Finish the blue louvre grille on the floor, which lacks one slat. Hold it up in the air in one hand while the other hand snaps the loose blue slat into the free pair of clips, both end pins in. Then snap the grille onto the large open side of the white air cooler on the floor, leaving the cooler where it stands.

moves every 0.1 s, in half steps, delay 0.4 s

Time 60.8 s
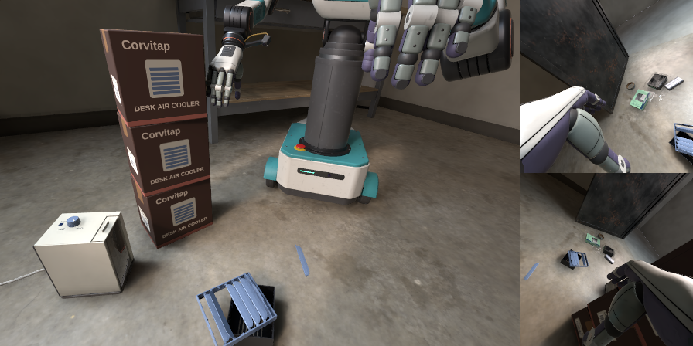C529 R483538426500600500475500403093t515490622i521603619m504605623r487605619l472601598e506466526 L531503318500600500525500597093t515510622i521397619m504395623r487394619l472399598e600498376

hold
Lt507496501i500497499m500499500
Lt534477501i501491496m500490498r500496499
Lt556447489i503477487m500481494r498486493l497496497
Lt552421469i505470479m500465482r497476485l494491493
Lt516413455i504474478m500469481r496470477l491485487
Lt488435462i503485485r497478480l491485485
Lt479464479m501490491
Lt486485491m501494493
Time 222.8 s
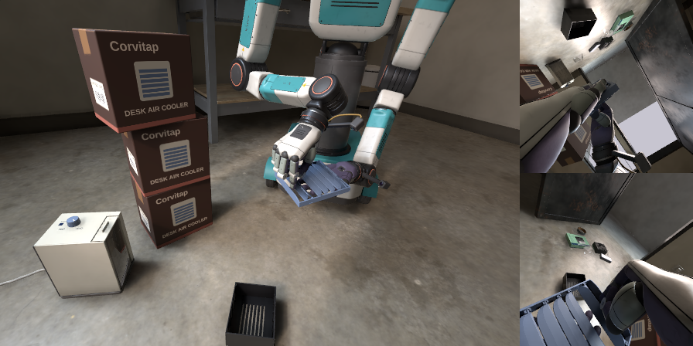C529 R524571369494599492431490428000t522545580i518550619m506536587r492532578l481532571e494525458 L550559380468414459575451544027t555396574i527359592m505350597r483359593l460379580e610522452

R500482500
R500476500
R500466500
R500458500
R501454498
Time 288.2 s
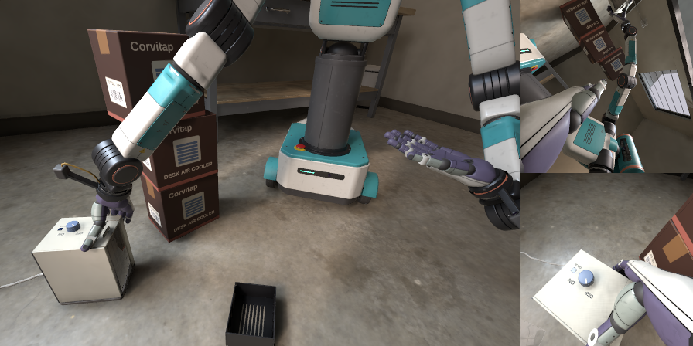C529 R413606357475584452472541587093t515471610i521623607m504624610r487625607l470618584e483497383 L588528357465407504578468446027t556396574i527359592m505350597r483358592l460379580e646517406

R491500495t500501502i500496503m500498502r500497502l501498502
R495502496t500503505m500496503r500496503l501497503
R498502499t500506506i500495503m500498501r500494505l502495505
R497502500t501521510i500488505m500493502r500495504l501496504
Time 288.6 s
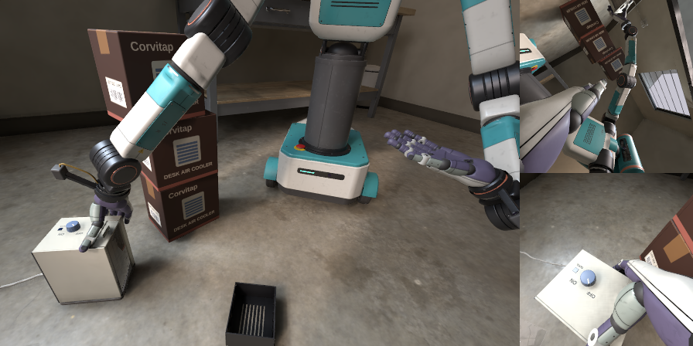C529 R412605356475584452472542587093t515471610i521623607m504624610r487625607l470618584e482497384 L588528357465407504578468446027t556396574i527359592m505350597r483358592l460379580e646517406

Rt500498498i500497502m500497502r500498501l500500501
Rt500503500i500498501m500499500r500496502l500498502
Rm500501500r500496502l500497503
R501502498t499505502i500497501m501500500r500496503l500495504
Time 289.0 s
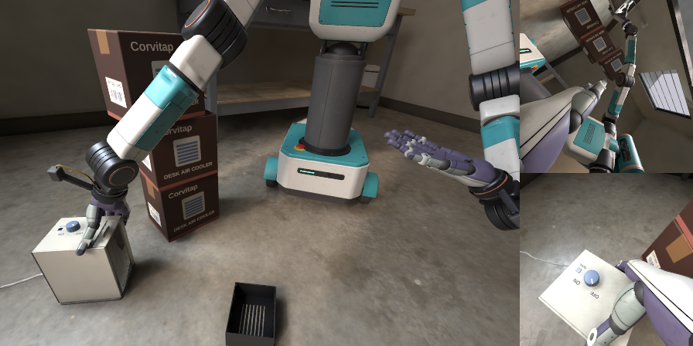C529 R411606355475584452472542587093t515474615i521618610m504621613r487620611l471615588e480498386 L588528357465407504578468446027t556396574i527359592m505350597r483358592l460379580e646517406

Rt500504502i500497502m500499501r501500500l501500500
Rt500505503i500496503m500498502r500499500l501500500
Rr500498501l500500501
Ri499496502m500498501r500499500l499500500
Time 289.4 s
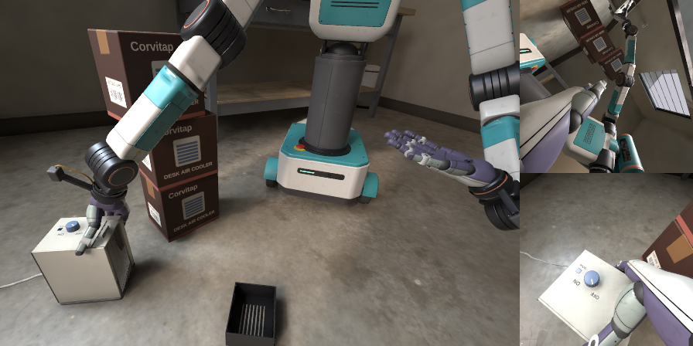C529 R411606355475584452472541587093t515477615i521616611m504619613r487617613l471612591e479499387 L588528357465407504578468446027t556396574i527359592m505350597r483358592l460379580e646517406

Rt499507502i499495502m500498501
Rl500499500
R501504498t499508503m500498501l501499500
R501506498t499508504i499494503
R502506501t499509504m500497501l500499501
Rt499511504i499493503l500498502
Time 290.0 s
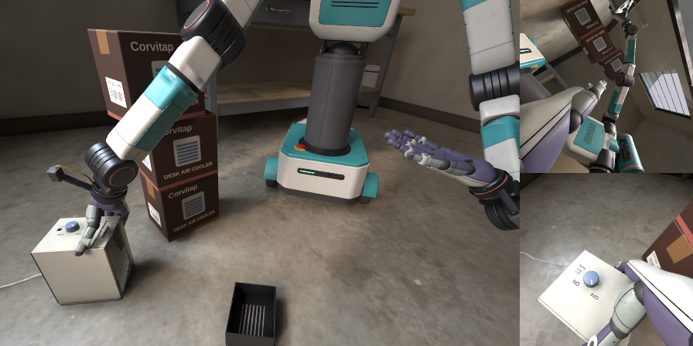C529 R411606355475584452472541587093t516477616i522615612m504617615r488616613l471611591e479499387 L588528357465407504578468446027t556396574i527359592m505350597r483358592l460379580e646517406

R503506500t499513504i499492503r500501500
Rt499514505m500497501
Rt499514505i499491503r500499500l500499501
R500500500500500500500t499515506i499491504m500496502r500498501
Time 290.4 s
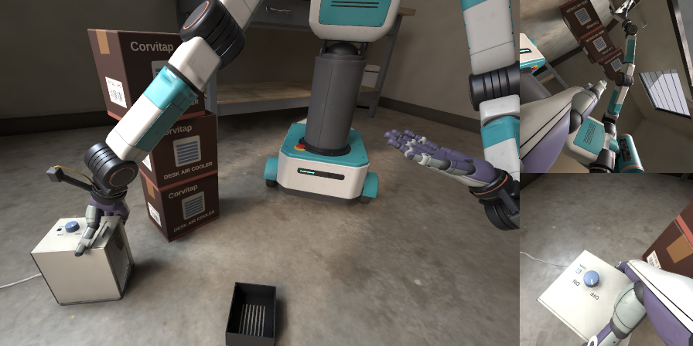C529 R410606355475584452472541587093t516477616i522615612m504617615r488616612l472610592e479499388 L588528357465407504578468446027t556396574i527359592m505350597r483358592l460379580e646517406

Rt499517506i499491504
Rt499519506i499490504m500494502r500500501
hold
Rt500521506i499489504r500498501l500499501
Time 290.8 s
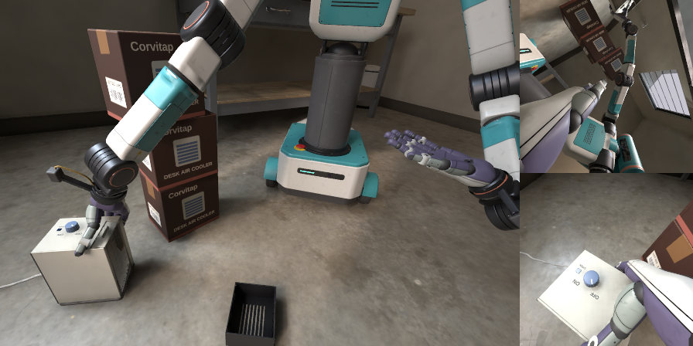C529 R410606355475584452472541587093t516478616i522614612m504616615r488617612l472608594e479499388 L588528357465407504578468446027t556396574i527359592m505350597r483358592l460379580e646517406

Rt500522506i499489504r500496502
R500504500t500523506i499488504r500496502
R500506500t500524507m501493502
R502508501t499526507i499488505l501497502
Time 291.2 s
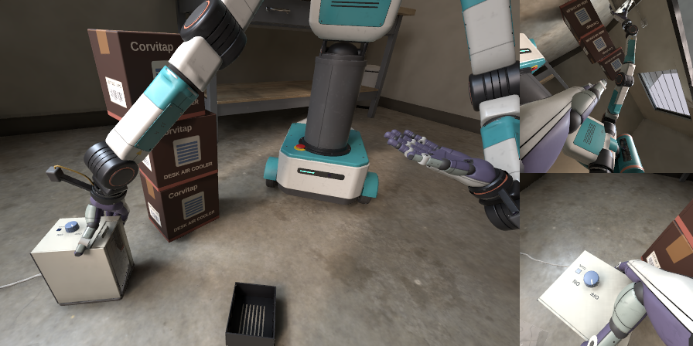C529 R410606355474584453472540587093t516479617i522613613m504616616r488616613l472608594e479499387 L588528357465407504578468446027t556396574i527359592m505350597r483358592l460379580e646517406

R502508501
R502510501t498529507i499487505r500497502
hold
R502510501t498531507i499485505m500492502r500495502
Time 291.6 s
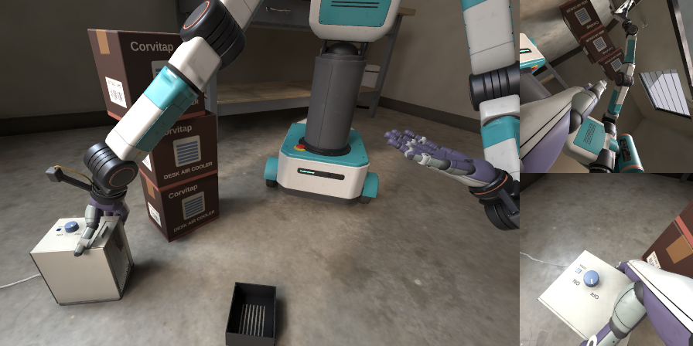C529 R410606355474584453472540587093t517479617i522612613m504615616r488615614l471608594e479499388 L588528357465407504578468446027t556396574i527359592m505350597r483358592l460379580e646517406

Rt498532507i499484505r500493503
Rt498534507
Rt498535507i499484505m501491502r500495502
Rt498537507i499483505
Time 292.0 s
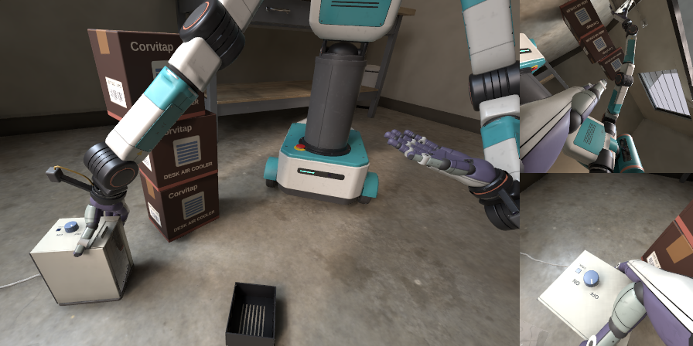C529 R410606355474584453472540587093t517479617i522612614m504615616r487614614l472606595e478500389 L588528357465407504578468446027t556396574i527359592m505350597r483358592l460379580e646517406

hold
Rt498539507i499482505m500490502
Rt497540506
Rt497542506i498481505
hold
Rt497544507i498480506m501489503r501494502
Rt497545506i499479506m501488503l501499501
hold
R503512503t498547506i499478506m501487503r500495502
R503514503t497549506r500496502l501499501
Rt502550505i498476506m500487503l500498501
R503516503
Rt502552505i498475506m500486503r500494502
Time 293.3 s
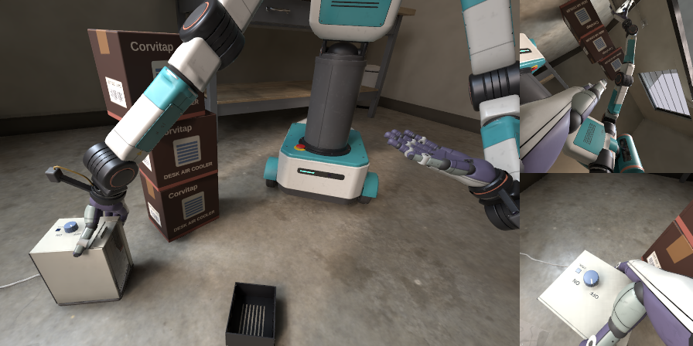C529 R410606355474584453472540587093t517480617i522612614m504615616r488614614l472607594e478500389 L588528357465407504578468446027t556396574i527359592m505350597r483358592l460379580e646517406

Rt502553504i498474506r500494503l500498501
hold
Rt502555504i498473506m500485503l500499501
Rt502556503r500492503
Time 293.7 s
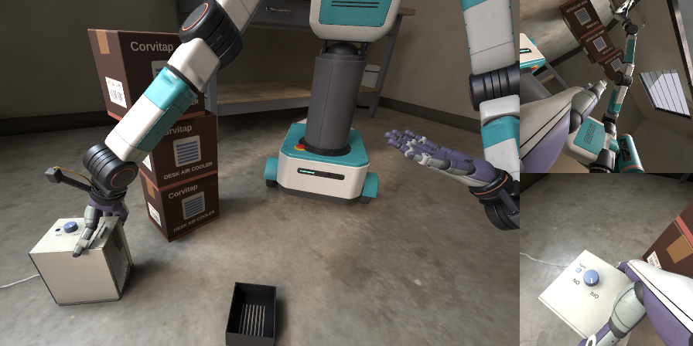C529 R410606355474584453471540587093t518480617i522612614m504615616r488614614l472606595e477500390 L588528357465407505578468446027t556396574i527359592m505350597r483358592l460379580e646517406

Rt502557503i498472506m500484503
Rt502559503i498471506
R503516503
R504516501
R506516500
R506516500
hold
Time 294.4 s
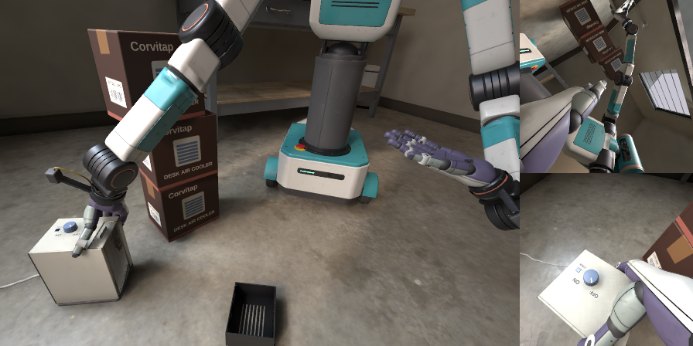C529 R410606355474585453471539587093t520481617i522611614m504614616r488614614l472605596e477500390 L588528357465407505578468446027t556396574i527359592m505350597r483358592l460379580e646517406

R506516500
hold
hold
R504512501497500497500
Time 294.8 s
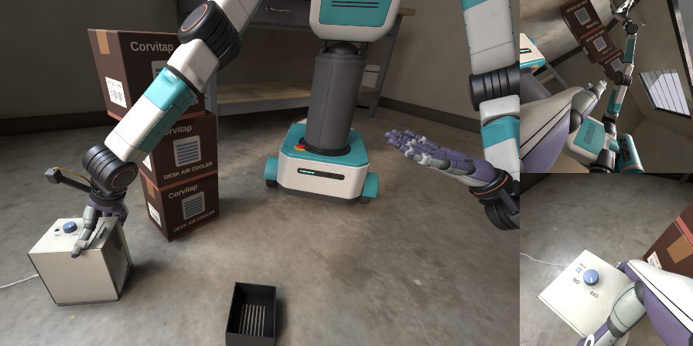C529 R410606354474585453471539587093t520481617i522611614m504614616r488614614l472605596e477501391 L588527357465407505578468446027t556396574i527359592m505350597r483358592l460379580e646517406

R503508500
R503506500498500499500
R500504500
R503504503498500499500t502560501
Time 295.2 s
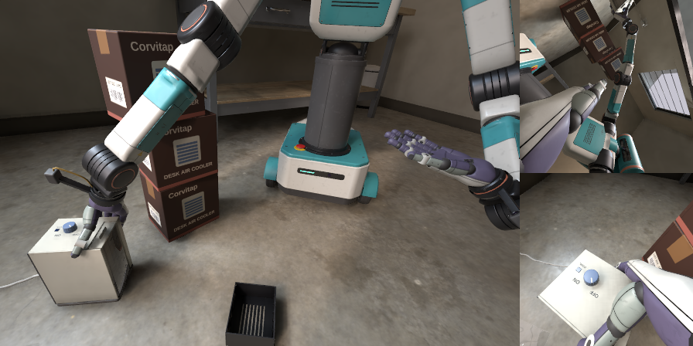C529 R410606354474585454471539587093t520481617i522611614m503614616r488614614l472605596e476501391 L588527357465407505578468446027t556396574i527359592m505350597r483358592l460379580e646517406

R507504504
R510506506
R511506509
R512506511t498560501m501483503
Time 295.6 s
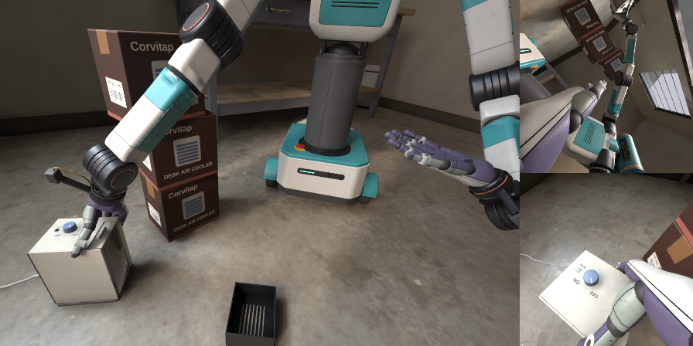C529 R410606355473585454471539587093t519480618i522609615m503614616r487614614l472605596e478500389 L588528357465407504578468446027t556396574i527359592m505350597r483358592l460379580e646518406

R514506512
R512506511
R511506509t500549504i499480505m500487503r500495502l500501500
Rt498515504i500494502m500496501r500498501
